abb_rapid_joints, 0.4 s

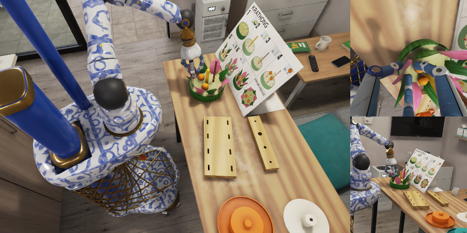R joints -78 52 -77 120 51 54 36, 444 87 75, 8 -20 -98, 46 -86 21, 26, tips 0 -22 147, 18 10 146, -18 10 147. Torso joints 571. Base. Camera 55 -512 795, 23 49 -84, 88 -48 -4
MoveAbsJ [-77.9,52.3,-77.5,119.7,50.8,53.7,36.5], vmax, fine, tool0;
g_MoveTo 26.2;
Set_thumb [0.0,-22.3,146.8];
Set_index [17.7,10.4,146.4];
Set_middle [-17.8,10.1,146.5];
Set_torso [571.4];
Set_base [0.0,0.0,0.0];

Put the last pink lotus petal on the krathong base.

MoveAbsJ [-79.7,51.6,-79.3,119.4,49.3,55.2,37.8], vmax, fine, tool0;
g_MoveTo 31.0;
Set_thumb [0.0,-23.6,146.7];
Set_index [20.4,12.2,146.3];
Set_middle [-20.5,11.8,146.4];
Set_base [0.1,0.0,0.0];
